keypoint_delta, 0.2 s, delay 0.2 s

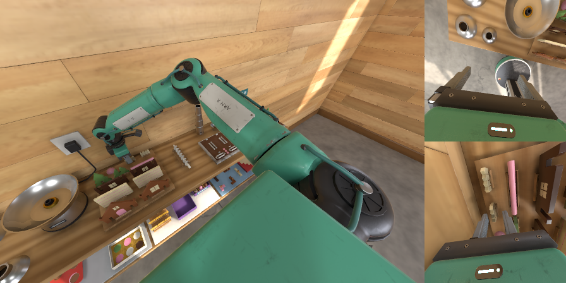R -404 546 424, -9 99 11, 60 14 -79, 34. L -537 285 -10, 0 100 0, 78 0 63, 110. Base. Camera 599, 0 71 70, 100 0 0

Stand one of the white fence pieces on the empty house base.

R497516505501500499501500499 L500500500 B500500500
